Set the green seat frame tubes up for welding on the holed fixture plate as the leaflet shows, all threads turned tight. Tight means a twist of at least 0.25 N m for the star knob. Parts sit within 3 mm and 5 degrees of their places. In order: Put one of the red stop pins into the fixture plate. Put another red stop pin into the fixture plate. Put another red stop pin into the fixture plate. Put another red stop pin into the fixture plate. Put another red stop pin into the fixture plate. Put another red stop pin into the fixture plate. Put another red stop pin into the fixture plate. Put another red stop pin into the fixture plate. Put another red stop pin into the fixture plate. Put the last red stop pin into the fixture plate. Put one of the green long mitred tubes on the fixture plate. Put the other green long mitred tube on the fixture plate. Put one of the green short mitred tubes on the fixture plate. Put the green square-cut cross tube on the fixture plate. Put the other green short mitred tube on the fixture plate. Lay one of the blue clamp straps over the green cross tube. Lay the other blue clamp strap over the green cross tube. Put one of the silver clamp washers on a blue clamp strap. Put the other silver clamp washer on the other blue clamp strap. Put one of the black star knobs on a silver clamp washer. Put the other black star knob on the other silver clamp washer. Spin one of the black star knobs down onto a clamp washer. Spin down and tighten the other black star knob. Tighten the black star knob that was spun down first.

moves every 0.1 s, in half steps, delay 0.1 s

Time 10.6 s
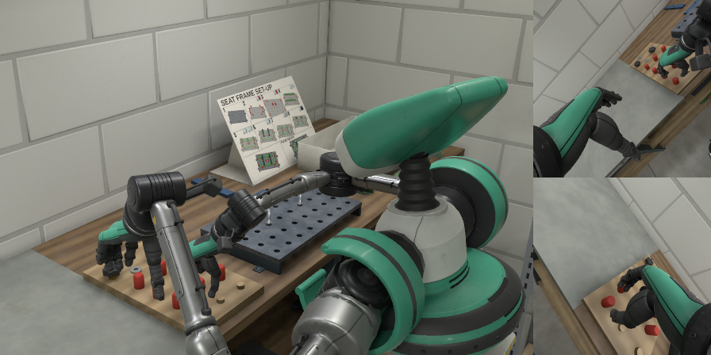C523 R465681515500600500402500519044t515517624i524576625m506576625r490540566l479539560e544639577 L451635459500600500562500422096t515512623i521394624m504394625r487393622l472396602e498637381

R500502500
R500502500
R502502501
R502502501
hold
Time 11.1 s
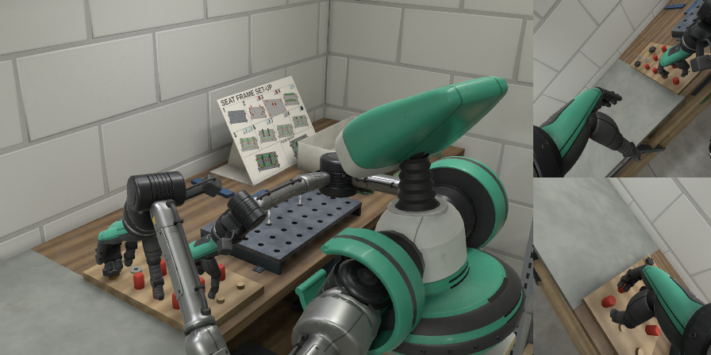C523 R465682515500600500402500519044t515517624i524576625m506576625r490540566l479539560e544640577 L451635459500600500562500422096t515512623i521394624m504394625r487393622l472396602e498637381

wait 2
R501500498
R502502496
R504504493
R504504493
R503506495
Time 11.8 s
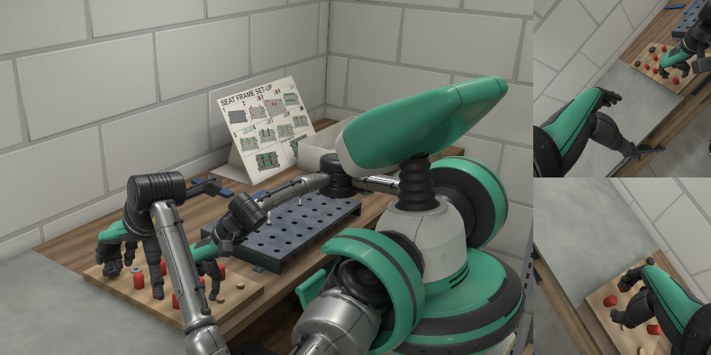C523 R466682514500600500402500519044t515517624i524576625m506576625r490540566l479539560e544640577 L451635459500600500562500422096t515512623i521394624m504394625r487393622l472396602e498637381

R501508498
R500508500e500496500
R500510500
R500510500
R502510501
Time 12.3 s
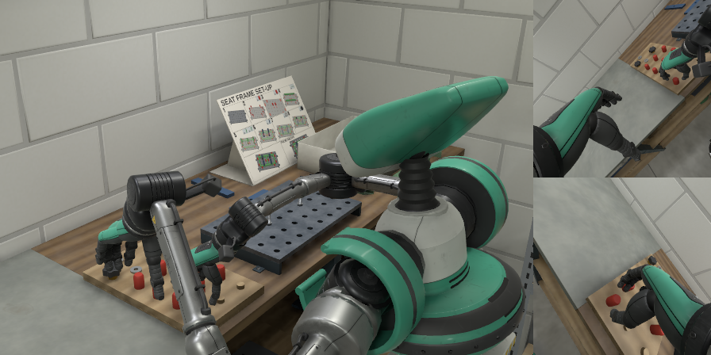C523 R466685514500600500402500519044t515517624i524576625m506576625r490540566l479539560e544640577 L451635459500600500562500422096t515512623i521394624m504394625r487393622l472396602e498637381

R500510500
R500510500
R500510500
R500510500
R500510500
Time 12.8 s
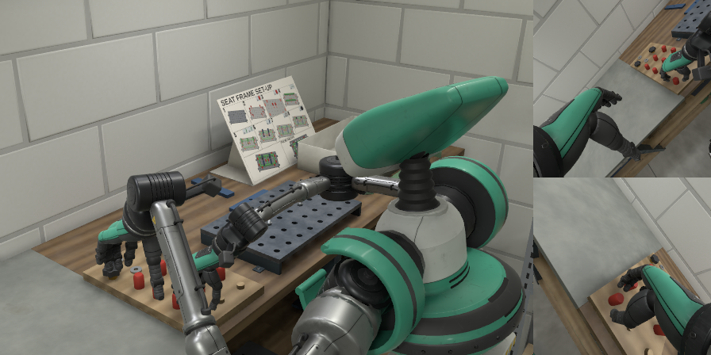C523 R466688514500600500402500519044t515517624i524576625m506576625r490540566l479539560e544642577 L451635459500600500562500422096t515512623i521394624m504394625r487393622l472396602e498637381

R500510500
R502510501
R502510501
R500510500
R500510500
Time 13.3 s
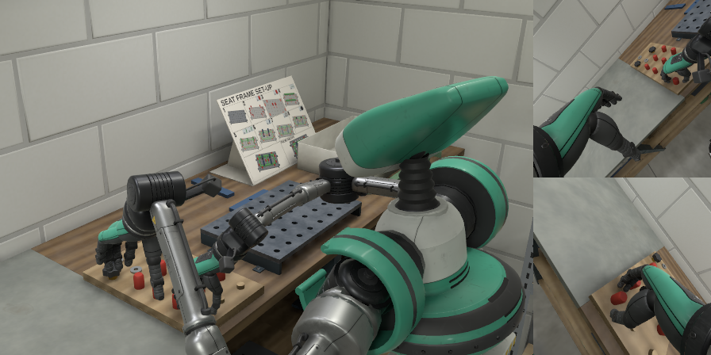C523 R466691514500600500402500519044t515517624i524576625m506576625r490540566l479539560e544643577 L451635459500600500562500422096t515512623i521394624m504394625r487393622l472396602e498637381

R500510500
R500510500
R500510500
R500510500
R502510501
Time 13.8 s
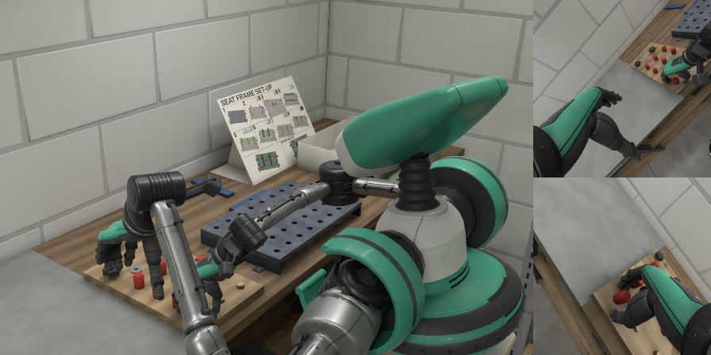C523 R466693514500600500402500519044t515517624i524576625m506576625r490540566l479539560e544645577 L451635459500600500562500422096t515512623i521394624m504394625r487393622l472396602e498637381

R500500500
Rm501500500
R500500500
hold
hold
hold
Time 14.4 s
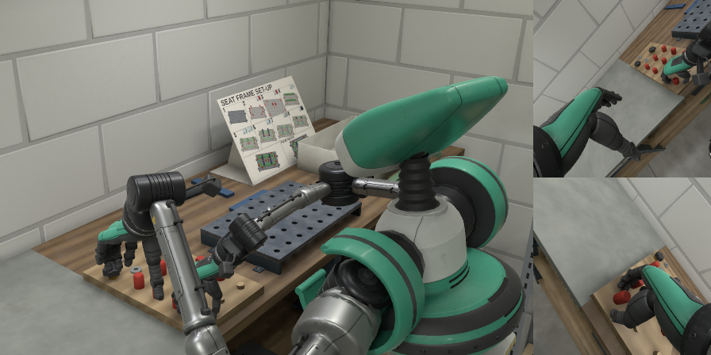C523 R466693514500600500402500519044t515517624i524576625m507576625r490540566l479539560e544645577 L451635459500600500562500422096t515512623i521394624m504394625r487393622l472396602e498637381

R501494498t500505500i500496500m499495500
R503488499t500510500i500490500m499490500
R501488498502502501500t500511500i500489500m500488500
R500496500t500510500i500489500m500489500
R500500500500500500500t500508500i500496500m500495500
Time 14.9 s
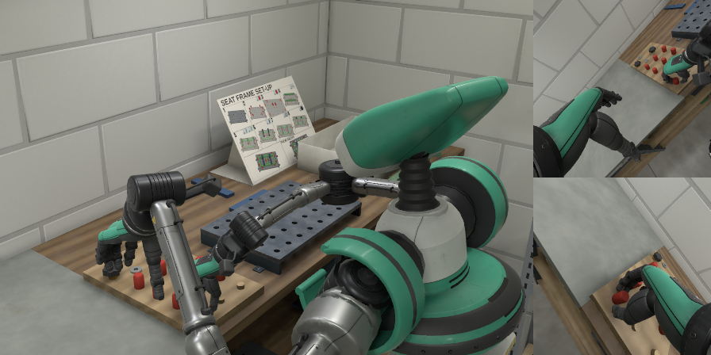C523 R466692514500600500402500520025t515527624i524567625m506566625r490540566l479539560e544644577 L451635459500600500562500422096t515512623i521394624m504394625r487393622l472396602e498637381

R500498500t500502500i500496500m500501500
R502486501t500502499m500496498r500500499
R502472501t501513495i499493498m500491496r500500497l500500498
R501452498t502519493i498491496m499487495l500500497
R502434501i498492497m499489496r500500497
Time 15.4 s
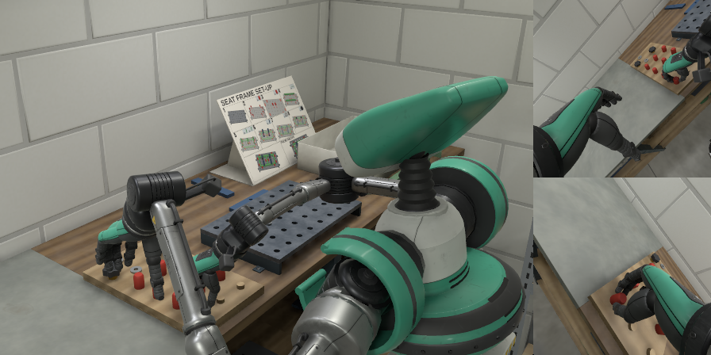C523 R466688514500600500402500520017t516531624i524561625m506564625r490540565l479539559e544643577 L451635459500600500562500422096t515512623i521394624m504394625r487393622l472396602e498637381

R503416513t501518494i499492498m499488496r500500497l501500497e503458508
R505408530t501520493i499491497m500487495r500500497e510454516
R509420556500504500500t501523492i498489497m500486494r500500497l501500498e525466531
R512444581500508500500t501525490i498489496m500485493r500500497l500500498e539480542
R515470598500510500500t501524491i498490497l500500498e547492549
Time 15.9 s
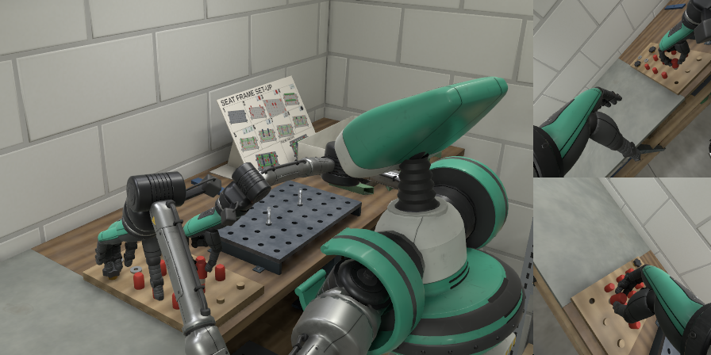C523 R467667523500600500402499522015t516532624i524560625m506563625r490540561l479539555e547634581 L451635459500600500562500422096t515512623i521394624m504394625r487393622l472396602e498637381

R516488605500512500500t501522492i498491497m500486494r500501497l500500498e551502549
R516498605500512500500t501521492i498492497m500487494l500501498e555506546
R514498604500512500500t500519493i499493497m500488495e555504542
R514498604501510498500t500518494r499501499e553504536
R514498604501510498500t500517494i499494498m499489495l500501499e552506531
